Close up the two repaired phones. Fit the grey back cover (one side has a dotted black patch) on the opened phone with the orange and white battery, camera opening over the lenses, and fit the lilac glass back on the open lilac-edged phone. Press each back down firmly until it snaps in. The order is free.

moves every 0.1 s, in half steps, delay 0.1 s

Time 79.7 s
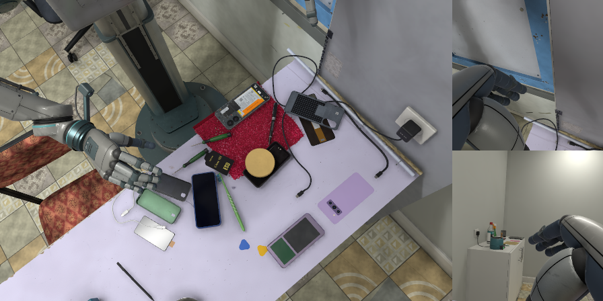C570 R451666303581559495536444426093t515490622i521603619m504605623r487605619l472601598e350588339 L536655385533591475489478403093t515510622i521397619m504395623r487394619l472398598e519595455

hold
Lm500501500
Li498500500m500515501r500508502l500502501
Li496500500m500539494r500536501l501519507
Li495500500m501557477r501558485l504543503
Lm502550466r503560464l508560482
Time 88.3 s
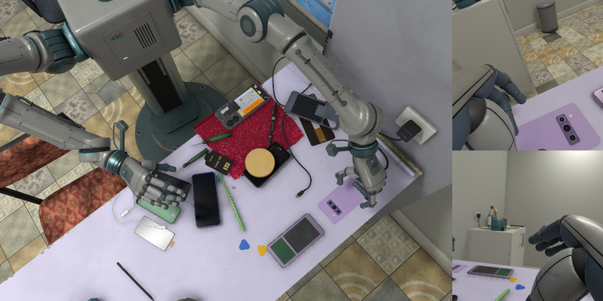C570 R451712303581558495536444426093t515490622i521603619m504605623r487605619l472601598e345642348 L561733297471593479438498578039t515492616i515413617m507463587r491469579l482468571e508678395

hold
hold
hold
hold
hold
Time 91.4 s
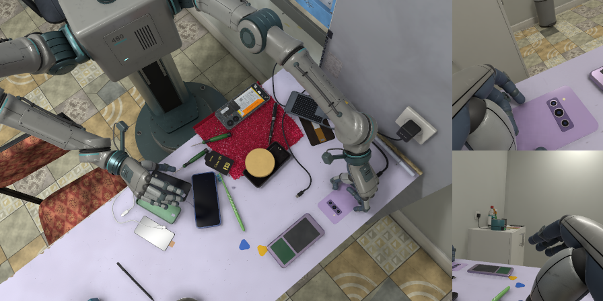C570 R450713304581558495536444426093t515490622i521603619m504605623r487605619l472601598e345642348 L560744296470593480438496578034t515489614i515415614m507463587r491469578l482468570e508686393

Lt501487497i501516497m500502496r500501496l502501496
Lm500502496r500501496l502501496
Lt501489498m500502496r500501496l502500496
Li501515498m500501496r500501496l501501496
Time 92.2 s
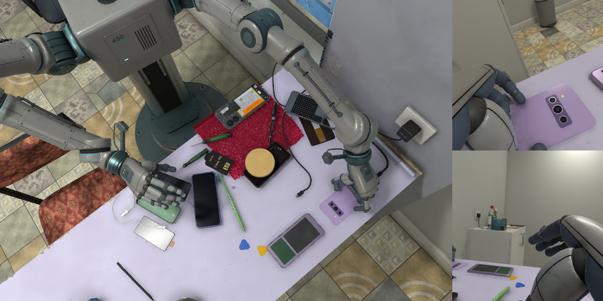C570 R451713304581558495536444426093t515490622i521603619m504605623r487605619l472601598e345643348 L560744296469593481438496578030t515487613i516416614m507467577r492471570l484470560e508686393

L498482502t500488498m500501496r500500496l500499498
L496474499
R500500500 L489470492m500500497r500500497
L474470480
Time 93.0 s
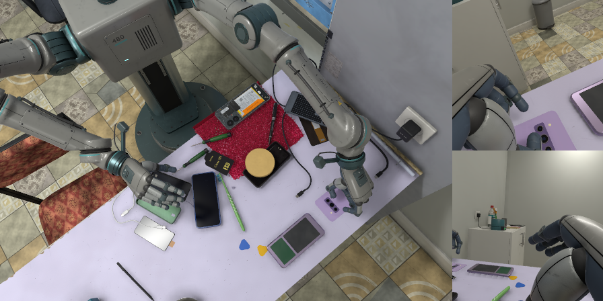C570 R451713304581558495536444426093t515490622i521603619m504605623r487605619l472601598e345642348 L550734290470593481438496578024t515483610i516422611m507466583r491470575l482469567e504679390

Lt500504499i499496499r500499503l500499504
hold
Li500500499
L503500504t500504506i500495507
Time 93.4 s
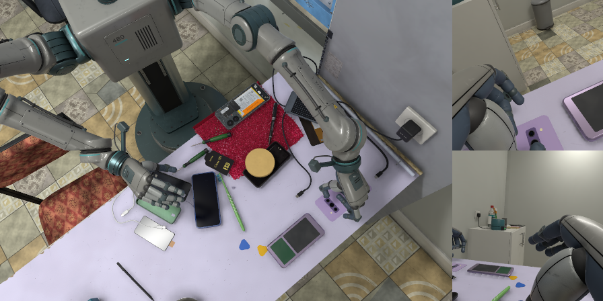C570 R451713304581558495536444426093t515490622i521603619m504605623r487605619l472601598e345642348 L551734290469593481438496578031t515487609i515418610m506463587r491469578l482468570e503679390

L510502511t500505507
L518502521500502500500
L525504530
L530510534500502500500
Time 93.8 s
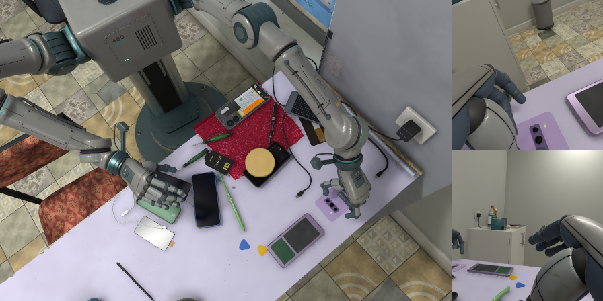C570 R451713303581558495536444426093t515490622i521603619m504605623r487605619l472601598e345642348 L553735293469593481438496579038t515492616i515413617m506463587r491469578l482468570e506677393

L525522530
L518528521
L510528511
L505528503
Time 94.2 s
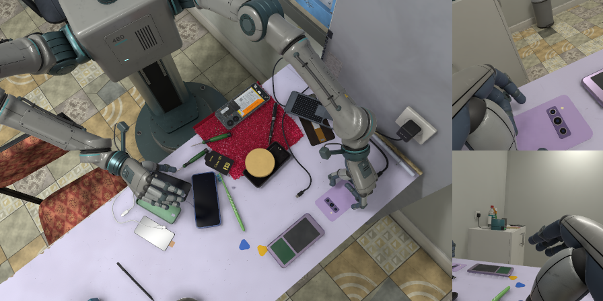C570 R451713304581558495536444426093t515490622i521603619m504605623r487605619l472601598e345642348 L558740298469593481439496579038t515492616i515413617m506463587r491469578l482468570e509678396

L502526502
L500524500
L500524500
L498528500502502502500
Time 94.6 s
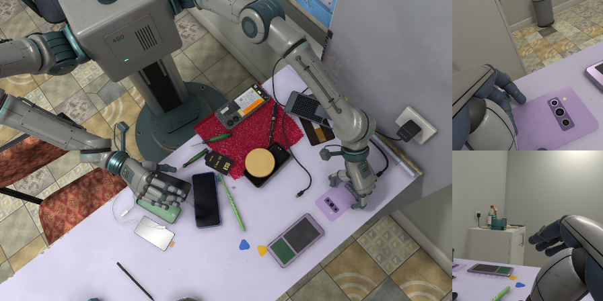C570 R451713304581558495536444426093t515490622i521603619m504605623r487605619l472601598e345642348 L558743298470593480439497579038t516492616i515414617m506463587r491469578l482468570e509680396

L498528500
Lt499501500
Lt498501500
hold
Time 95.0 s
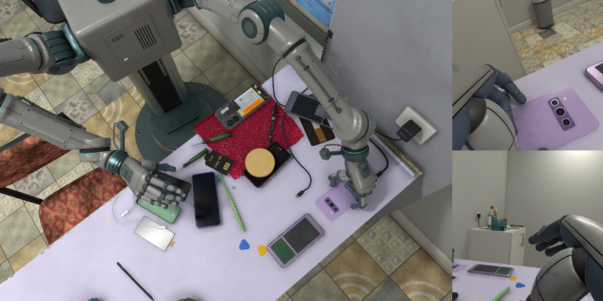C570 R450712304581558495536444426093t515490622i521603619m504605623r487605619l472601598e345642348 L559743298470593480439497579038t516492615i516414616m506463587r491469578l482468570e509681395

Li499498500
L496528501t497500501
L496530501504500501500
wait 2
Lt497501501
Li499498501
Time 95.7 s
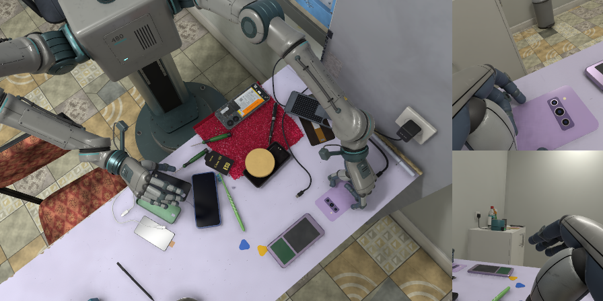C570 R450712304581558495536443426093t515490622i521603619m504605623r487605619l472601598e345642348 L558743298470593480439497579038t516492616i515413617m506463587r491469578l482468570e509680395

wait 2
L498530500t497501501
hold
L498530500505502503500
hold
Lt496502501
Li499497500
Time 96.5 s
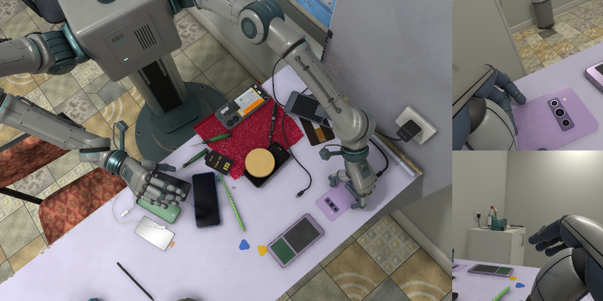C570 R450712304581558495536444426093t515490622i521603619m504605623r487605619l472601598e345642348 L558743298469593480439497579038t515492616i515414617m506463587r491469578l482468570e509681395

hold
L498530502502500502500
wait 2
Lt497500499i499499498
L498530500504502501500t499496495i500503496
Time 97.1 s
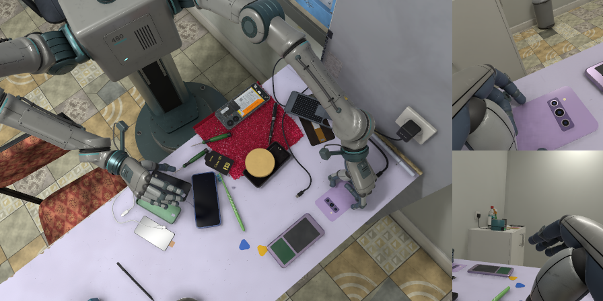C570 R450712304581558495536444426093t515490622i521603619m504605623r487605619l472601598e345642348 L558743298469593479439497579038t515491616i515413617m506463587r491469578l482468570e509680396

Lt500494499i501507500m500501499r500500498l501500500
Lt500488498i501514499m501502496r500501496l501501496
Lt501486498i501517498l502501496
L496524503m501502496r500501496l502501496
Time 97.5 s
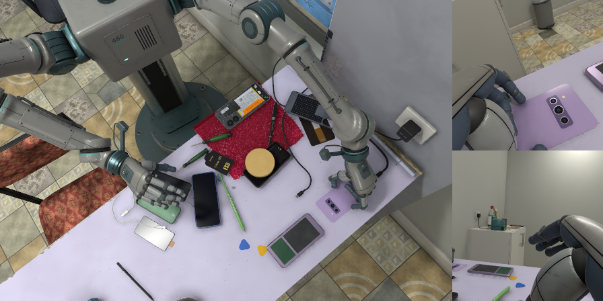C570 R451713304581558495536444426093t515490622i521603619m504605623r487605619l472601598e345642348 L559744298470593479439498579031t516486613i516415614m506465584r491469576l482468568e509681395

Lm500502496r500501496l502500496
Lm500502496r500501496l501501496
Lm500501496r500501496l501501496
Lm500501496r500501496l500501496
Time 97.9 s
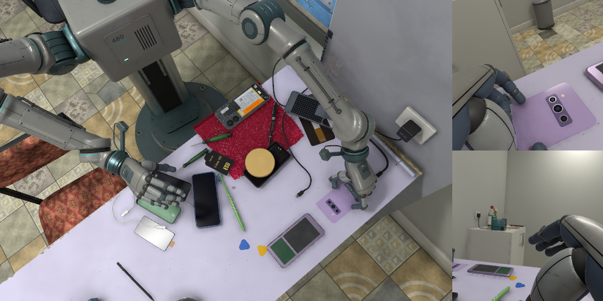C570 R450713304581558495536444426093t515490622i521603619m504605623r487605619l472601598e345642348 L559744298470593479439498579030t516486613i516415614m507467580r492470572l484469562e509681395

Lm500501496r500501496
L497512505m500501496r500501496
L497500505m500501496r500501496l500499499
L496494503
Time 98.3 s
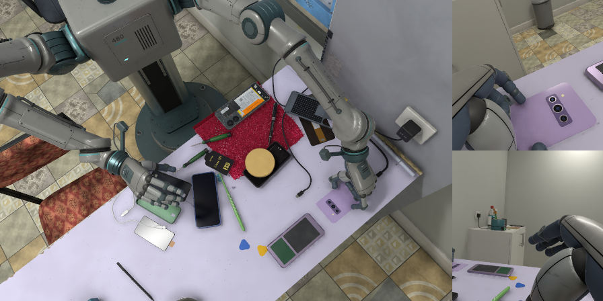C570 R451713304581558495536444426093t515490622i521603619m504605623r487605619l472601598e345643348 L558744298469593480439497579030t515486613i515415614m507468575r492472568l483470559e509680396

L496486501m500500497r500500496l500499499
L495474497
L491468491
L476468480500500498500t501487497m500499498r500499498
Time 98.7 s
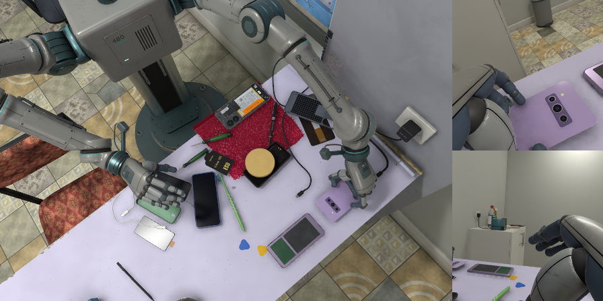C570 R451713304581558495536444426093t515490622i521603619m504605623r487605619l472601598e345642348 L557739298469593481439495579030t515487613i515416614m507468571r492472565l483469557e508678395

L462470468500498498500
L451478459498498498500
L448486456
L451494459
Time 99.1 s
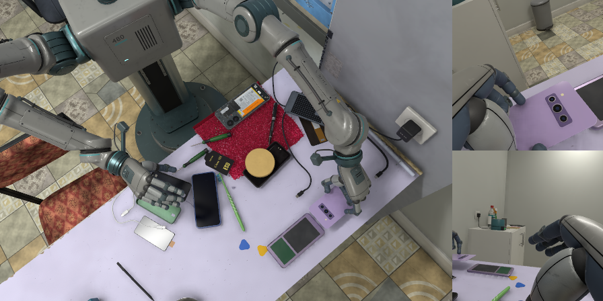C570 R451713304581558495536444426093t515490622i521603619m504605623r487605619l472601598e345642348 L548734289470593480439497579030t515487613i515416614m507468570r492471565l483469557e503674391

L460498466498498498500
L476500480
L491500493
L500500500
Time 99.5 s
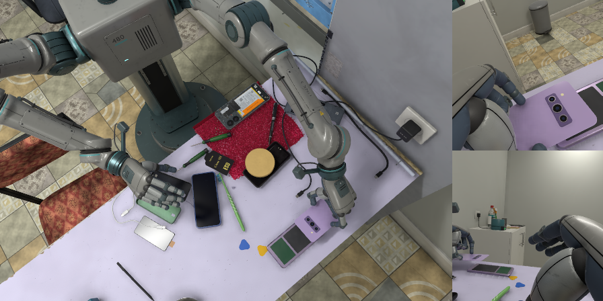C570 R451713303581558495536444426093t515490622i521603619m504605623r487605619l472601598e345642348 L542734285471593479438498578030t515487613i515417614m507468570r492471565l483469557e500674389

hold
L497500496
L484498486
L467498473502500498500
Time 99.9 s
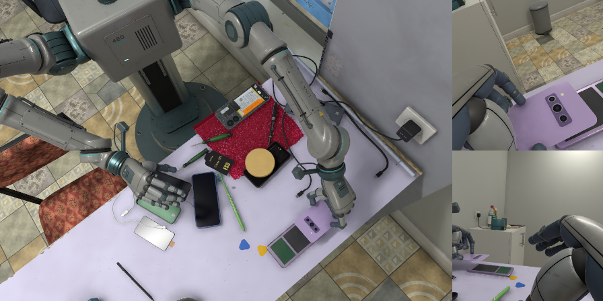C570 R451713304581558495536444426093t515490622i521603619m504605623r487605619l472601598e345642348 L542734284471593479438498578030t515487613i515417614m507468570r492471565l483469557e499674388

L455498463501500496500
L449500458501500494500
L446504456501500494500
L449508458501500496500
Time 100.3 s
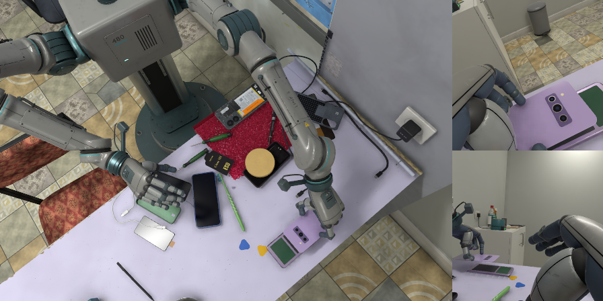C570 R451713304581559495536444426093t515490622i521603619m504605623r487605619l472601598e345642348 L532734276474594480438500578030t515487613i515417614m507468570r492471565l483469557e492678383

L458518466
L472526476500500498500
L486528486
L495524495
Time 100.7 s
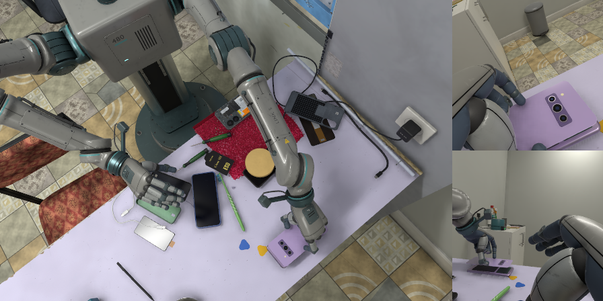C570 R451713304581559495536444426093t515490622i521603619m504605623r487605619l472601598e345642348 L524739270476595480438500578030t515487613i515417614m507468570r492471565l483469557e488686379

L500518500t500487498i502513498r500500498
L500512500
hold
L500502500
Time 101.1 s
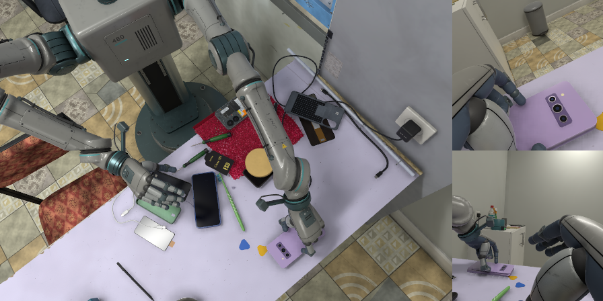C570 R451713304581558495536444426093t515490622i521603619m504605623r487605619l472601598e345642348 L524741270476595480438501578029t515487613i516417614m507468570r492471564l483469557e488687379

hold
hold
L500500502500498500500
L500500502500494500500t501491498i501510498
L500500502t500497500i500503500r500500499
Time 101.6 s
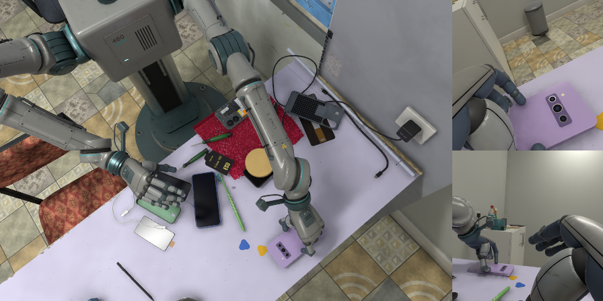C570 R451713304581558495536444426093t515490622i521603619m504605623r487605619l472601598e345642348 L524741270476595480437500578029t514487613i516417614m507468570r492471564l483469557e488685379

L498502502t500501502i500499502r500500501
L498500502t500502504i500497504r499500500
L500498500t500502503r500500499
L500488500499500496500t500502503m500500502r500500501l500500501
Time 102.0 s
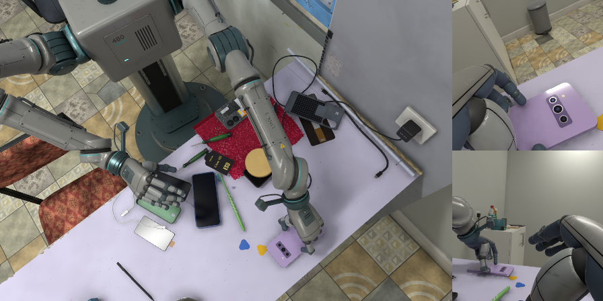C570 R451713304581558495536444426093t515490622i521603619m504605623r487605619l472601598e345642348 L524741270477595480436501577032t514488615i516415617m507468570r492471565l483469557e487683379

L500480502497500494500t500502501i500499500m500499508r500499506l500500506
L498474502494502491500t501503501i500499500m500499511l500500505
L500478502493502485500m500498511l500499509
L500482502490504475500t500502500m499497508r499499503l500499505
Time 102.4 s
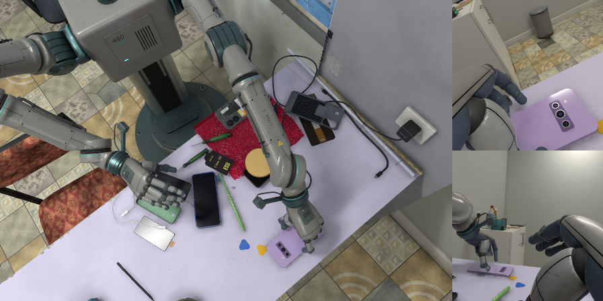C570 R451713304581558495536444426093t515490622i521603619m504605623r487605619l472601598e345642348 L524737270482596477437506577036t515491617i516414617m507467579r492471570l483469562e485675380

L499486504485504472500i500499500m499497506r499499503l499499505
L499490506483504468500r499499503l500499504
L499494506485504468500r500499503l500499502
L499498504487504472500m500500501r500499503l500499502
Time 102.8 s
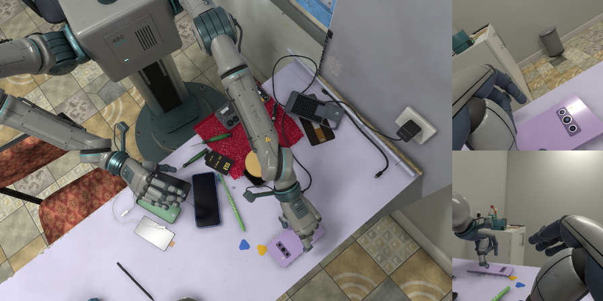C570 R451713304581558495536444426093t515490622i521603619m504605623r487605619l472601598e345642348 L525734271504594466444531577039t515492617i516413617m506464586r491469576l482468568e478666381

L499500504488504478500l500499502
L500500502494502487500
L500500500497500494500r500500501l501500502
Ll501500501
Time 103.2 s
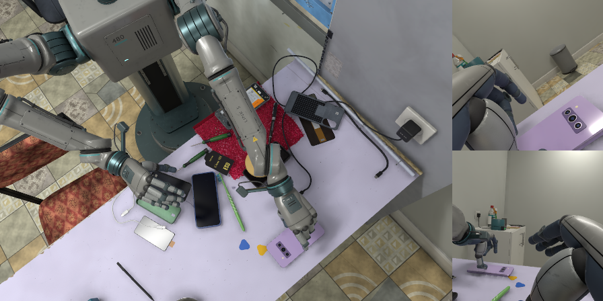C570 R451713304581558495536444426093t515490622i521603619m504605623r487605619l472601598e345642348 L525734272514591461449541576039t515492617i516413617m506464587r491468578l482467569e473664380

L500502500
Ll500500501
Lt517492502i500491499m500497507r500500501
Lt542474498i503473494m498475529r498493515l499498507
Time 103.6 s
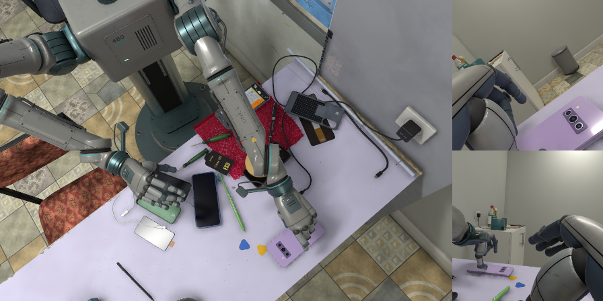C570 R451713304581558495536444426093t515490622i521603619m504605623r487605619l472601598e345642348 L525734272514591460449541576039t519491618i515411617m506463588r491468579l482468570e473665380

Lt554452485i506458484m497428534r493454539l492481526
Lt541436468i508460479m499403510r493416529l482444529
Lt508432461i508479486m501415482r494407501l478425509
Lt488449468i505491492l486434485
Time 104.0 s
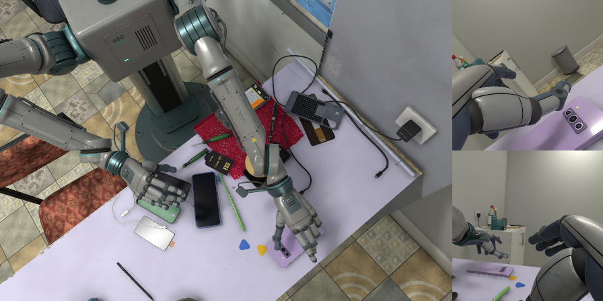C570 R451713304581558495536444426093t515490622i521603619m504605623r487605619l472601598e345642348 L525734272514591461449541576043t578424590i524365599m504368613r484391615l465417602e473665380

Lt481473484i503495494m501490492l495469485
Lt492496501i498506506m500507506r499491492l500488490
Lt493513511i492534523m499537521r500514510l501502502
Lt487527514i491566527m499581510r503561517l504531516
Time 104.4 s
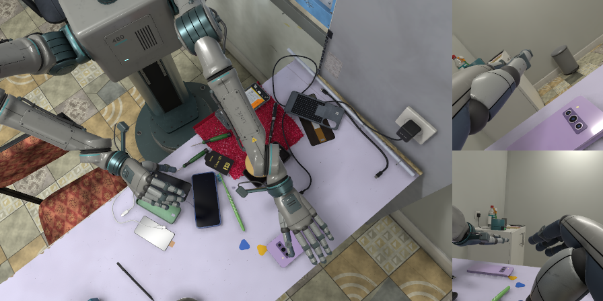C570 R451713304581558495536444426093t515490622i521603619m504605623r487605619l472601598e345642348 L525734272514591460449541576011t558407583i520383612m504378618r483373606l461386588e473665380

Lt475538507i495571515m501593481r506590497l514568508
Lt469541495i500553501r507581471l517572488
Lt475531492l512551471
Lt486517495i500510498m501506492r501515481
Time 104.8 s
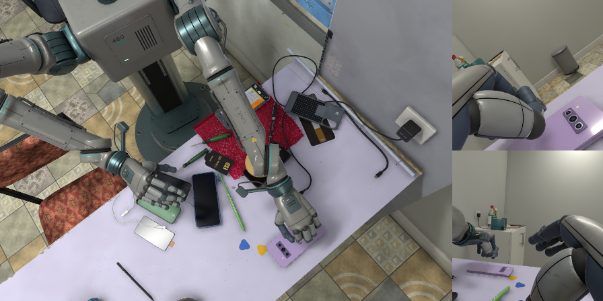C570 R451713304581558495536444426093t515490622i521603619m504605623r487605619l472601598e345642348 L525734272514591461449541576000t528448583i518446620m505459595r489463590l475462584e473665380

Lt494506497m501505492r502505492l505505491
L500502500t497503499i500504499r501503493l502502495
L498514502i500501500r501502494l501501497
L498528502i500501500
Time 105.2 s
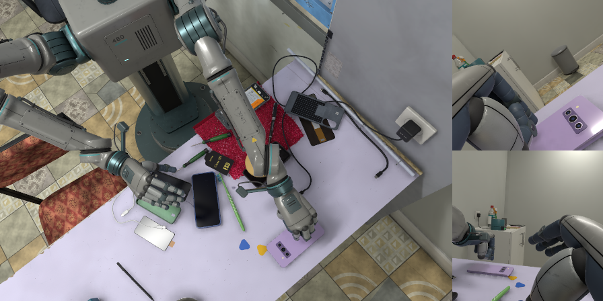C570 R451713304581558495536444426093t515490622i521603619m504605623r487605619l472601598e345642348 L525735272514591460449541576000t522455580i518450619m506463589r491469580l480468572e473665380

L498532500
L500530500i500501500
L500526502
L498524502
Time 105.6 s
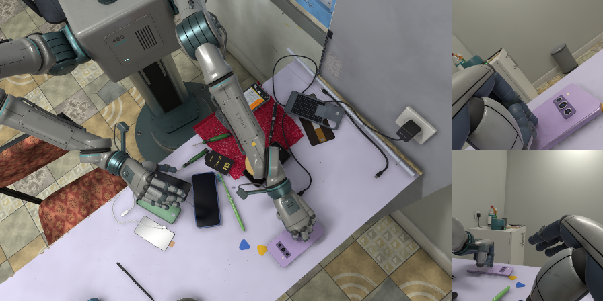C570 R451713304581558495536444426093t515490622i521603619m504605623r487605619l472601598e345642348 L525742272514591460449541576000t521455580i518450619m506463589r492469578l481468571e473668378

L498522502
L499530504
L499538504
L499546504
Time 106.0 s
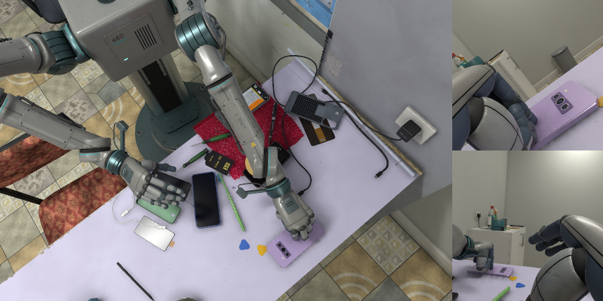C570 R450712304581558495536443426093t515490622i521603619m504605623r487605619l472601598e345642348 L525742272515590458449543575000t521455580i517448620m506463589r492469578l481468571e472669378

L499554504i501503499
L501560504
L501564504
L500566502i500505499
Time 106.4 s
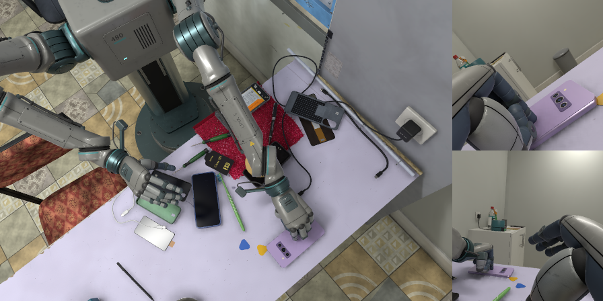C570 R450712305581558495536443426093t515490622i521603619m504605623r487605619l472601598e345642348 L524742273516589456450545574000t521455580i517445621m506463589r492469578l481468571e472670377

Li501508497
Li501509497
Li502510497
Li502512496
L502562500i502511496
L502546500i501509497
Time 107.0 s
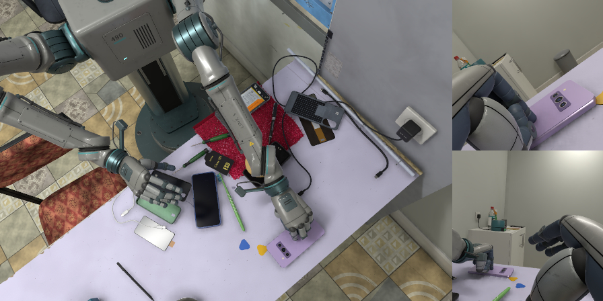C570 R450712305581558495536443426093t515490622i521603619m504605623r487605619l472601598e345643348 L524742273516588456450546573000t521455580i517446621m506463589r492469578l481468571e471670377

L504526497i502510497
L505506495i502509497
L505488495i502511496
L506480499499504494500i501510496
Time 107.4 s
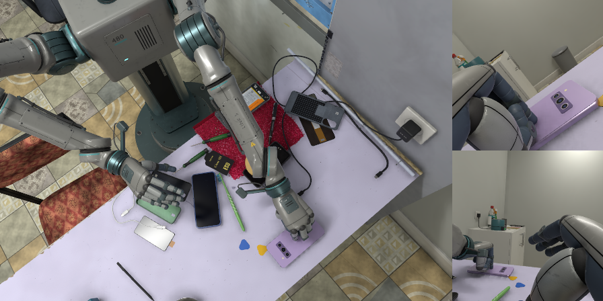C570 R451713304581558495536444426093t515490622i521603619m504605623r487605619l472601598e345643348 L525742272515590460449542575000t521455580i518451619m506463589r492469578l481468571e472668378

L511476504492510485500i501506498
L522480523492514477500i500498501
L531482542494518473500i499497501
L532484562495520470500i499497501
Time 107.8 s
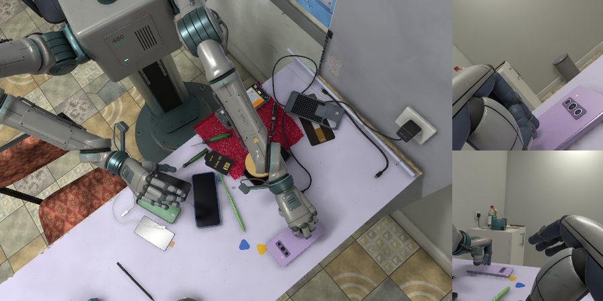C570 R451713303581558495536444426093t515490622i521603619m504605623r487605619l472601598e345642348 L529737275523586454461551577000t521456580i519454618m506463589r492469578l481468571e475663382

L531488578497520470500i499497501
L531490592503522469500
L530494600507522470500
L531496602508518472500
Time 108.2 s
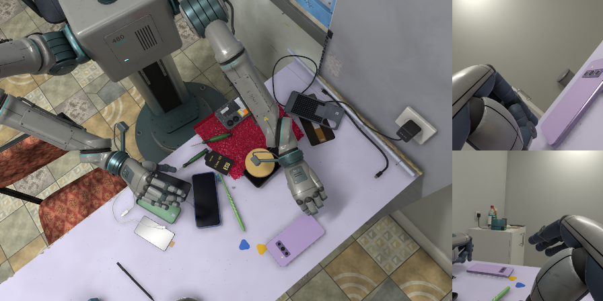C570 R451713304581558495536444426093t515490622i521603619m504605623r487605619l472601598e345642348 L536734292534579450486557581000t521455580i518450619m506463589r492469578l481468571e478653389

L528498607510518474500
L523496606514518475500
L522496608517516477500
L520496608517516477500
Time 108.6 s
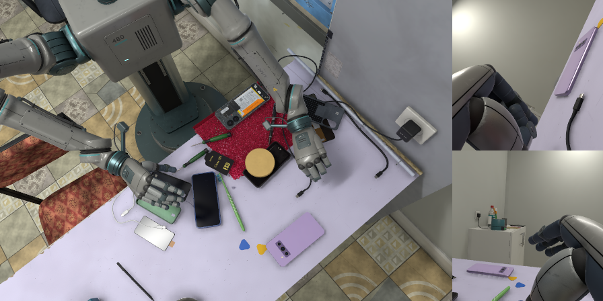C570 R451713304581558495536444426093t515490622i521603619m504605623r487605619l472601598e345643348 L542732318543576451510550586000t521455580i518450619m506463589r492469578l481468571e479645396

L515496607519516477500
L511496608521514478500
L505494607523514480500
L499492608525514482500e477468534
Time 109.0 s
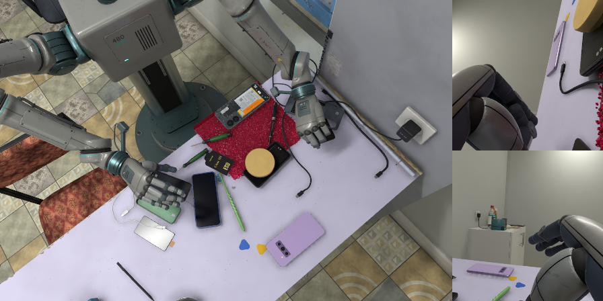C570 R451713304581558495536444426093t515490622i521603619m504605623r487605619l472601598e345643348 L543731341550575456528535590000t521455580i518450619m506463589r492469578l481468571e478638404

L493488605530514483500
L483486594532514485500
L475482583532512487500
L472482563529508489500
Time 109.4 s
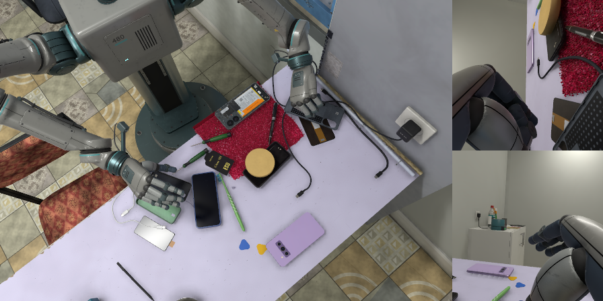C570 R451713304581558495536444426093t515490622i521603619m504605623r487605619l472601598e345642348 L540728362554577466540512591000t521455580i518450619m506463589r492469578l481468571e469631411

L474484541523504494500
L485492521516502497500
hold
L502500500
